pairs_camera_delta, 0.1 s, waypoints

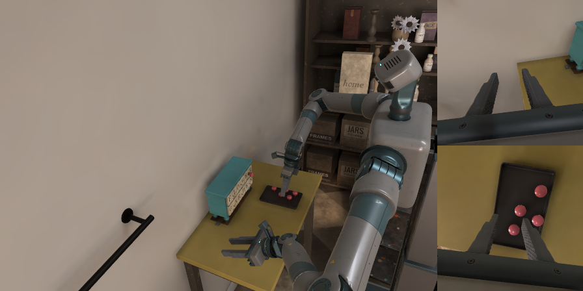R 336 231 1683, -7 85 52, 44 -44 78, 48. L 39 376 1216, -73 20 65, 48 -51 71, 48. Base. Camera 1199, -11 -84 -53

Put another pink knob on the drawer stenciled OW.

R: position x=+15 y=+1 z=+1 rotation rx=+0.5 ry=-6.2 rz=-13.8 | L: position x=+0 y=+0 z=+1 | base forward=+0 left=+0 turn_left=+0.0
